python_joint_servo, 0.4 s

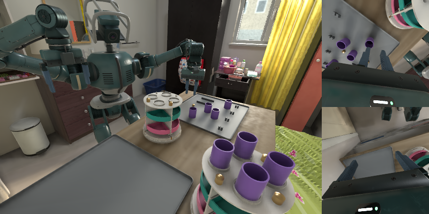R joints 134 56 -99 105 -58 110 38, 370 -261 1068, 0 0 -100, -26 96 0, 110. L joints 125 47 -115 92 -66 91 -13, 478 257 965, 0 -1 -100, -81 -59 1, 30. Torso joints 257. Base. Camera 970 -287 1240, -72 52 -46, 57 82 2
right.servo_j([2.343, 0.973, -1.725, 1.835, -1.013, 1.918, 0.661])
right.gripper.move(0.110)
left.servo_j([2.188, 0.813, -1.999, 1.612, -1.153, 1.593, -0.227])
left.gripper.move(0.030)
torso.move(0.257)
base.move(0.000, 0.000, 0.000)

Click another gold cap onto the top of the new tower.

left.servo_j([2.174, 1.090, -2.057, 1.816, -1.290, 1.564, -0.282])
